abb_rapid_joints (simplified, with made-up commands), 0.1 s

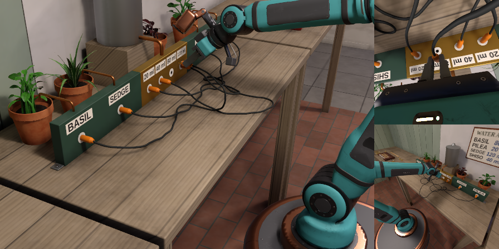R joints 10 -22 129 15 29 -20, 570 -63 94, 71 0 -71, 0 100 0, 14. Camera -23 1138 627, 39 -78 -49, -89 -45 1
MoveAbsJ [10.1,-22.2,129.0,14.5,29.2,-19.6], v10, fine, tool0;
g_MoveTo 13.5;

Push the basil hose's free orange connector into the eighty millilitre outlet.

MoveAbsJ [10.0,-22.0,129.2,14.6,28.8,-19.8], v10, fine, tool0;
g_MoveTo 0.0;
